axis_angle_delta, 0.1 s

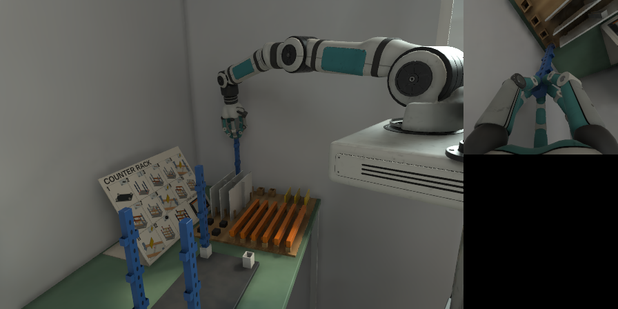R 819 -200 1106, 8 -21 -97, 93 36 0, 17, tips 0 -15 148, 17 -5 147, 10 14 147, -10 14 147, -18 -5 147. Base. Camera -92 719 1368, 69 -67 -26, -71 -71 -5

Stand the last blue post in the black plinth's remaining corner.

position: 0.0 0.0 0.0; gripper: 0.0; thumb: 0.0 1.5 -1.0; index: -2.4 0.7 -1.4; middle: -1.3 -1.9 -1.5; ring: 1.2 -1.7 -1.3; little: 2.4 0.8 -1.4
